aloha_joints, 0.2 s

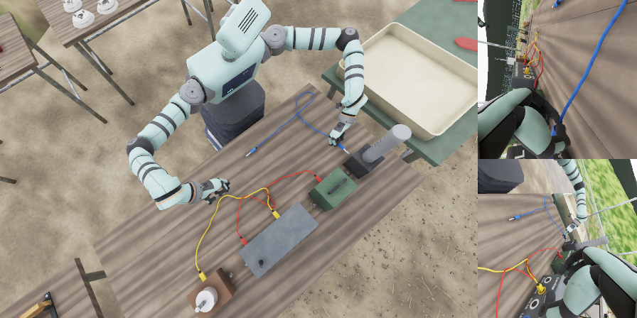R joints 91 93 -43 80 164 -108 -42, 553 -377 251, 34 0 -94, 0 100 0, 18, tips 14 18 91, 14 61 92, 6 36 62. L joints 93 70 -74 95 117 -46 -48, 644 160 43, 48 0 -88, 0 100 0, 0, tips 14 -30 91, 16 -45 93, 6 -37 55. Torso joints 112. Base. Camera 736 -359 944, -33 15 -93, 61 78 -10
[1.625, 1.223, -1.284, 1.663, 2.050, -0.798, -0.842, 0.00, 0.014, -0.030, 0.091, 0.016, -0.045, 0.093, 0.006, -0.037, 0.055, 1.588, 1.629, -0.754, 1.388, 2.865, -1.887, -0.732, 0.23, 0.014, 0.018, 0.091, 0.014, 0.061, 0.092, 0.006, 0.036, 0.062, 0.112, 0.000, 0.000, 0.000]

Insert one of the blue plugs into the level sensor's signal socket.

[1.617, 1.224, -1.275, 1.644, 2.062, -0.801, -0.867, 0.00, 0.015, -0.034, 0.089, 0.017, -0.040, 0.090, 0.006, -0.037, 0.056, 1.589, 1.629, -0.754, 1.388, 2.865, -1.887, -0.731, 0.23, 0.014, 0.018, 0.091, 0.014, 0.061, 0.092, 0.006, 0.036, 0.062, 0.112, 0.000, 0.000, 0.000]
